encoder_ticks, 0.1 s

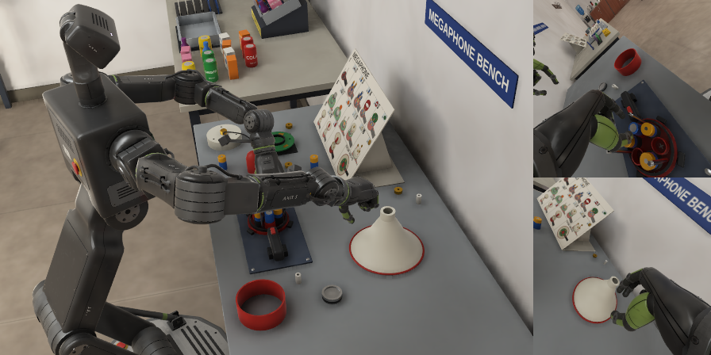R joints 11 109 -32 107 112 -17 -10, 450 -473 204, 21 4 -98, 96 16 21, 35, tips 15 22 124, 24 72 125, 6 71 125, -10 40 66, -21 39 60. L joints 75 -2 -89 79 97 -56 -39, 363 -196 104, 1 -2 -100, 38 92 -2, 15, tips 16 -25 124, 16 -68 126, 7 -43 70, -10 -41 61, -21 -39 55. Torso joints 454. Base. Camera -288 -1356 1163, 40 70 -59, 84 -54 -8
2170,3292,1689,3264,3324,1857,1936,35,15,22,124,24,72,125,6,71,125,-10,40,66,-21,39,60,2902,2026,1036,2943,3151,1406,1602,15,16,-25,124,16,-68,126,7,-43,70,-10,-41,61,-21,-39,55,454,0,0,2048

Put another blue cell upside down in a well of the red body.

2169,3292,1689,3263,3323,1857,1936,35,15,22,124,25,72,125,6,71,125,-10,40,66,-21,39,60,2933,2028,1056,2959,3167,1383,1623,14,16,-25,124,15,-68,126,7,-42,72,-10,-41,63,-21,-40,57,454,0,0,2048
